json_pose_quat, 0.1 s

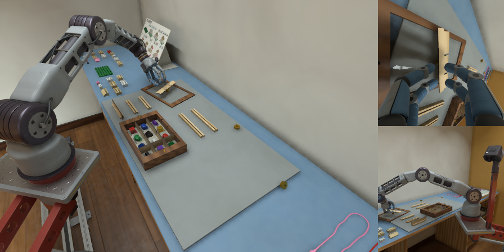R 977 -195 834, -26 -63 -73, -22 -70 68, 18, tips 19 -19 146, 18 15 146, -18 16 146, -18 -15 147. Base. Camera -75 -573 1402, 76 15 -63, 19 -98 0
{"arm": {"position": [0.977, -0.195, 0.834], "rotation": [0.355, 0.919, -0.152, -0.085], "gripper": 0.018, "thumb": [0.019, -0.019, 0.146], "index": [0.018, 0.015, 0.146], "middle": [-0.018, 0.016, 0.146], "ring": [-0.018, -0.015, 0.147]}, "base": [0.000, 0.000, 0.000]}

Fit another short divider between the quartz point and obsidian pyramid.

{"arm": {"position": [0.978, -0.197, 0.830], "rotation": [0.398, 0.901, -0.149, -0.083], "gripper": 0.000, "thumb": [0.019, -0.011, 0.144], "index": [0.018, 0.007, 0.143], "middle": [-0.018, 0.006, 0.143], "ring": [-0.018, -0.007, 0.143]}}
